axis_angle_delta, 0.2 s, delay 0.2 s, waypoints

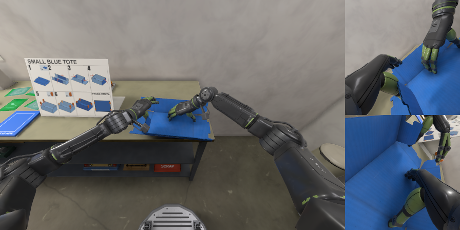R 557 -53 9, 16 0 -99, 6 100 1, 96, tips 16 -22 118, 20 115 118, 4 116 119, -12 117 115, -28 114 95. L 555 106 74, 48 -24 -84, -77 35 -54, 96, tips 16 16 120, 21 -106 124, 4 -106 126, -13 -107 122, -28 -105 102. Base. Head 0 46. Camera 101 1 520, 70 0 -72, 0 -100 0

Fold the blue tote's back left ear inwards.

right position: -0.1 -0.2 -1.1; rotation: 0.84 0.44 0.30 1.2; thumb: 0.0 0.7 0.2; index: 0.0 -0.2 0.1; middle: 0.0 -0.1 0.1; ring: 0.0 0.0 0.0; little: 0.0 0.0 0.0
left position: 1.9 3.8 0.8; rotation: -0.03 -0.20 -0.98 7.2; thumb: 0.0 -0.3 0.3; index: 0.0 0.0 0.0; middle: 0.0 0.0 0.0; little: 0.0 -0.1 0.0
base: 0.0 0.1 0.0
